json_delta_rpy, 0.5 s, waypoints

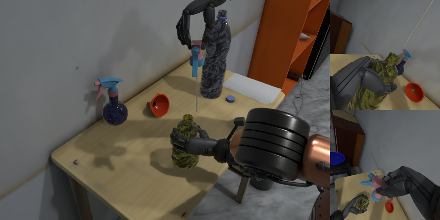R 559 155 1122, -18 22 -96, 85 53 -4, 12, tips 13 27 106, 17 52 107, 2 51 107, -10 69 102. L 580 136 839, 87 -47 -17, -48 -88 0, 46, tips 12 -12 104, 17 -69 105, 3 -72 105, -10 -78 102. Camera 249 670 1421, 47 -62 -63, -78 -62 3

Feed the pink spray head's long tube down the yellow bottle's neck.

{"right": {"position": {"x": 3.9, "y": -1.9, "z": -22.4}, "rotation": {"roll": 3.2, "pitch": -4.2, "yaw": 1.2}, "grip": 0.00, "thumb": {"thumb_x": 1.4, "thumb_y": 21.2, "thumb_z": -6.8}, "index": {"index_x": -0.3, "index_y": -13.0, "index_z": -4.2}, "middle": {"middle_x": 1.3, "middle_y": -11.3, "middle_z": -5.2}}, "left": {"position": {"x": 0.5, "y": 0.0, "z": -2.0}, "rotation": {"roll": 0.0, "pitch": 0.3, "yaw": 0.0}, "grip": 0.39, "thumb": {"thumb_x": 1.7, "thumb_y": -38.0, "thumb_z": -12.5}, "index": {"index_x": -0.6, "index_y": 20.9, "index_z": -3.4}, "middle": {"middle_x": 0.3, "middle_y": 12.9, "middle_z": -2.8}, "ring": {"ring_x": -0.3, "ring_y": 7.1, "ring_z": 0.2}}}
